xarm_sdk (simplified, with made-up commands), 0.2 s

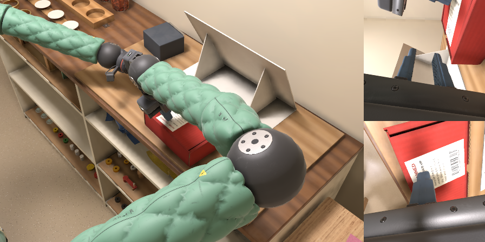R 685 198 100, 30 5 -95, 94 15 31, 0. L 726 319 137, 43 -90 2, 19 7 -98, 30. Base. Camera 305 -531 939, 35 59 -72, 87 -50 1
right.set_servo_cartesian([685.1, 197.7, 99.6, 162.1, 0.0, 99.2])
right.set_gripper_position(0)
left.set_servo_cartesian([726.0, 318.6, 137.3, -88.8, 11.8, -154.1])
left.set_gripper_position(232)
base.move(0.0, 0.0, 0.0)

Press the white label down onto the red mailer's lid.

right.set_servo_cartesian([684.4, 207.2, 88.2, 162.0, 0.0, 99.2])
left.set_servo_cartesian([723.7, 324.6, 141.8, -88.8, 11.7, -154.3])
base.move(-0.1, -0.1, -0.1)
